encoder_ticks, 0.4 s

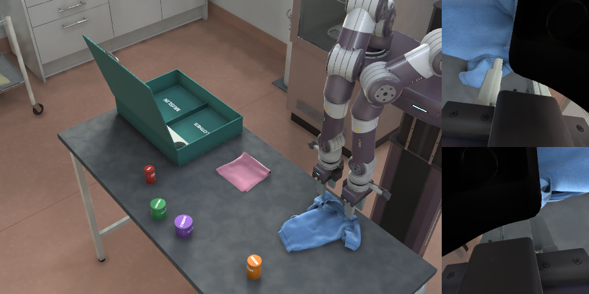R joints -21 54 71 61 -62 -2 -7, 261 -105 70, -11 -1 -99, 99 -1 -11, 38. L joints -38 69 42 77 -45 -5 -7, 265 15 67, -10 0 -100, -100 0 10, 38. Torso joints 991. Base. Camera 1295 599 1317, -48 -58 -66, -77 64 0
1810,2667,2861,2742,1343,2024,1970,38,1618,2833,2521,2924,1531,1996,1969,38,991,0,0,2048

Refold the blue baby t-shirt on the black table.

1827,2669,2841,2759,1334,2026,1964,38,1638,2835,2499,2941,1514,1999,1966,38,991,0,0,2048
